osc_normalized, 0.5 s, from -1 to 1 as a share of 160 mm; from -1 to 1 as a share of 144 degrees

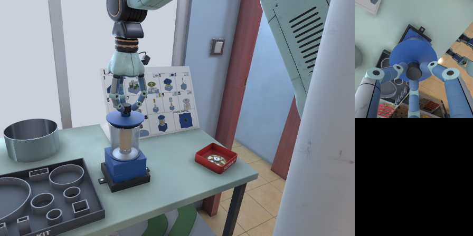R 499 175 247, -1 0 -100, -100 -10 1, 25, tips 0 -21 147, 18 10 147, -17 10 146. Camera -107 358 503, 79 -46 -41, -46 -88 10

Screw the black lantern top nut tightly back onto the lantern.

[0.001, 0.003, 0.001, -0.004, 0.001, -0.425, 0.88, 0.000, 0.018, -0.007, -0.026, -0.013, -0.021, 0.026, -0.018, -0.015]
